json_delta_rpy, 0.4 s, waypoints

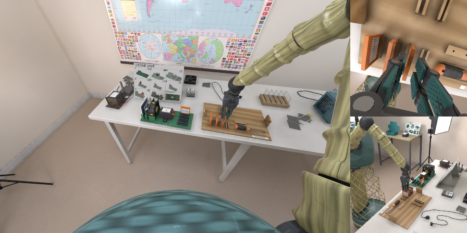R 733 -372 113, 0 0 -100, -27 -96 0, 20. Camera 130 -5 731, 70 -4 -72, -5 -100 0

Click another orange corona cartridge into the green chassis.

{"arm": {"position": {"x": 1.1, "y": -0.6, "z": -31.1}, "rotation": {"roll": 0.1, "pitch": -0.1, "yaw": -0.5}}}
